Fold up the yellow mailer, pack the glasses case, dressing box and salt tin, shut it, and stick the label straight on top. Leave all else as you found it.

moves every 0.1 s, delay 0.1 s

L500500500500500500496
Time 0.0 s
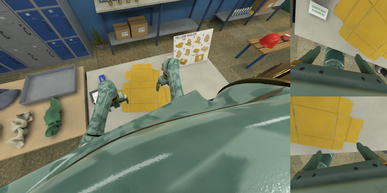C564 R536654344501600499588500547110e546610273 L458651304500600500589500546110e444607235 E473564

R500494510504497498500 L496494499
R501486526511491494497 L490485499500500500493
R500475543518486490500e498497515 L483474498501500499500
R498464557523482487496e499496520 L477465498501500498493e501499502
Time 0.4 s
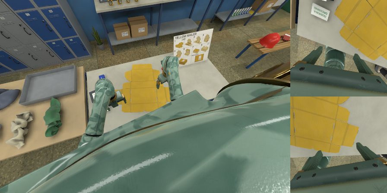C564 R536650351506599510584490554107e545610275 L455646304501600500589500546099e444607234 E473564

R496457560525481485500e499495522 L475463498e492497507
R493453557525482485500e499495520 L475463500501500499500e457492511
R490449553525482486500e500495519 L475463500501501499493e423481514
R485442552526482485500e501494519 L473462498e410467515
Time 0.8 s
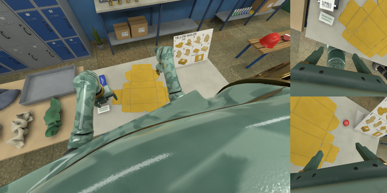C564 R534632375518587546562454564104e544608284 L445631304503600502589497546085e437605236 E473564

R481434550528482484496e502493521 L472460496500500498493e417457514
R477427546529482483500e503492522 L472458496e429452510
R474424540530482483500e504492522 L473458497500500498493e440450507
R470420533530483483500e504491522 L473458497500500498500e448447504
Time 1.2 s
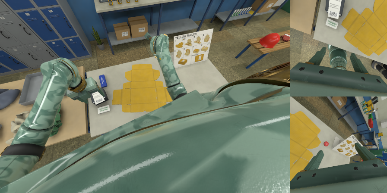C564 R525604396518557580531419550100e545605293 L433614303504600503589495545071e404590241 E473564

R466419525530483483496e504490521 L473459497500500498493e457449500
R463418517530483483500e505489521 L472458497500500498500e468456497
R461420509530484483500e506488521 L473460497500500498496
R463428501527486485500e506488519 L479467498500500498500e482470495
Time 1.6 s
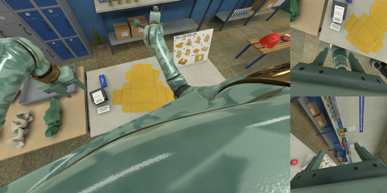C564 R510570406505515599500401515096e546601302 L422597302506600504589493545060e386569241 E473564

R463433494526487486496e505488518 L485477499e486474496
R459433487528487485500e505488518 L493488499
R454430478531486483497
R449429468533485481500
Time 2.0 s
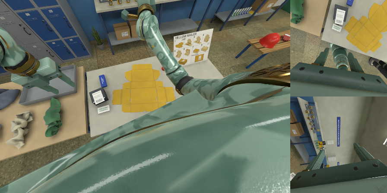C564 R493541403485476596479406474089e548595311 L416588301508600504589491545060e380559240 E473564

R447433459534484480500
R449443453534485481500
R452454448533486482496
R452464441533486481500
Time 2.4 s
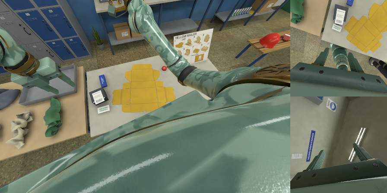C564 R472515385456444570467437429085e549588319 L416588301508600504589492545060e380559240 E473564

R452471435535485480500
R457483436533485481500
R463494438531486481495
R466505435532486480500
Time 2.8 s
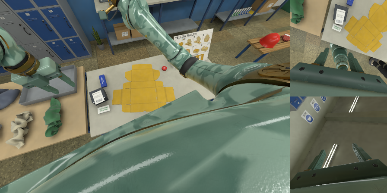C564 R453505359429436528474487404080e550581325 L416589301508600504589492545060e380559240 E473564

R470514436533486480500
R475522441532486481500
R481529447530487481496
R487538450531487480500
